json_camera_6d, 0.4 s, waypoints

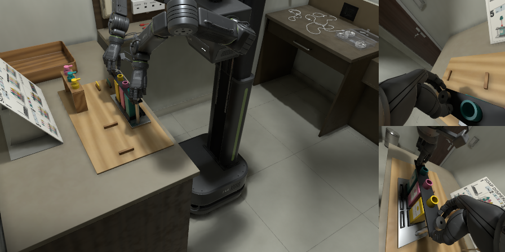R -326 -246 1380, -5 74 67, -31 62 -72, 33, tips 13 17 104, 20 62 105, 6 62 106, -8 34 56, -18 33 50. L -213 -111 1240, -5 75 66, 9 -66 75, 33, tips 13 -17 104, 20 -62 105, 6 -62 105, -8 -35 54, -18 -33 50. Base. Camera 1698, 4 -75 -66
{"right": {"position": [-0.326, -0.246, 1.380], "rotation": [0.950, 0.238, -0.201, -0.308, 0.625, -0.717], "gripper": 0.033, "thumb": [0.013, 0.017, 0.104], "index": [0.020, 0.062, 0.105], "middle": [0.006, 0.062, 0.106], "ring": [-0.008, 0.034, 0.056], "little": [-0.018, 0.033, 0.050]}, "left": {"position": [-0.213, -0.111, 1.240], "rotation": [-0.995, -0.095, 0.033, 0.088, -0.660, 0.746], "gripper": 0.033, "thumb": [0.013, -0.017, 0.104], "index": [0.020, -0.062, 0.105], "middle": [0.006, -0.062, 0.105], "ring": [-0.008, -0.035, 0.054], "little": [-0.018, -0.033, 0.050]}, "base": [0.000, 0.000, 0.000]}

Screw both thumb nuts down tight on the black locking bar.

{"right": {"position": [-0.327, -0.246, 1.379], "rotation": [0.999, 0.026, 0.037, 0.010, 0.664, -0.748], "gripper": 0.033, "thumb": [0.013, 0.017, 0.104], "index": [0.020, 0.062, 0.105], "middle": [0.006, 0.062, 0.106], "ring": [-0.008, 0.034, 0.055], "little": [-0.017, 0.033, 0.050]}, "left": {"position": [-0.213, -0.113, 1.239], "rotation": [-0.972, 0.116, -0.203, -0.229, -0.653, 0.722], "gripper": 0.033, "thumb": [0.013, -0.017, 0.104], "index": [0.020, -0.063, 0.105], "middle": [0.006, -0.062, 0.105], "ring": [-0.008, -0.034, 0.055], "little": [-0.018, -0.033, 0.050]}, "base": [0.000, 0.000, 0.000]}
